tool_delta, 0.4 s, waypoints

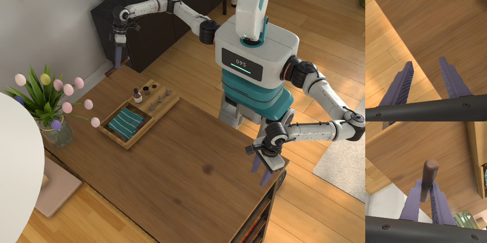R -447 1291 1349, -24 89 -38, 27 -32 -91, 18. L 176 1282 682, -16 99 -7, -43 0 90, 51. Base. Camera 2344, -7 80 60, 100 9 0

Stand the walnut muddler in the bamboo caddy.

R521531474500528545482 L500500500
